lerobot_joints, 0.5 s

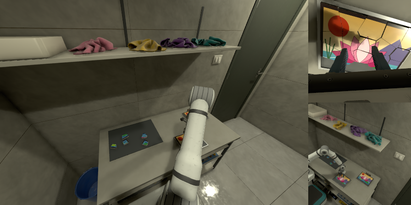R joints 45 48 102 -6 32 121, 429 -393 61, -5 -3 -100, 32 -95 1, 49. Torso joints 484. Base. Camera 5 115 824, 76 -32 -56, -39 -92 0
{"j1.pos": 45.5, "j2.pos": 47.9, "j3.pos": 101.6, "j4.pos": -6.0, "j5.pos": 31.6, "j6.pos": 120.9, "grip.pos": 44, "t1.pos": 484.0, "forward.pos": 0.0, "left.pos": 0.0, "turn_left.pos": 0.0}

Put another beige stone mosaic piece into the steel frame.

{"j1.pos": 30.2, "j2.pos": 44.1, "j3.pos": 111.5, "j4.pos": -5.9, "j5.pos": 24.8, "j6.pos": 113.5, "grip.pos": 44, "t1.pos": 484.0, "forward.pos": 0.1, "left.pos": 0.0, "turn_left.pos": 0.0}
